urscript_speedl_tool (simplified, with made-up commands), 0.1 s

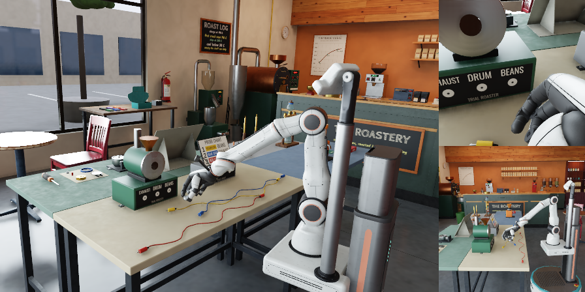R -144 629 1514, -51 83 -21, -30 6 95, 15, tips 24 41 155, 24 92 157, 9 62 105, -14 57 94, -30 56 85. Base. Camera 691, 1 24 97, 100 -4 0

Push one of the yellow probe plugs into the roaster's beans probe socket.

speedl(in_tool([0.007, 0.002, 0.042, 0.14, -0.02, -0.22]), a=5)
rq_move(229)
set_thumb([-0.001, 0.009, 0.000])
set_index([0.003, -0.015, 0.001])
set_middle([0.000, 0.000, 0.000])
set_ring([0.000, 0.000, 0.000])
set_little([0.000, 0.000, 0.000])
set_base([0.000, 0.000, 0.00])
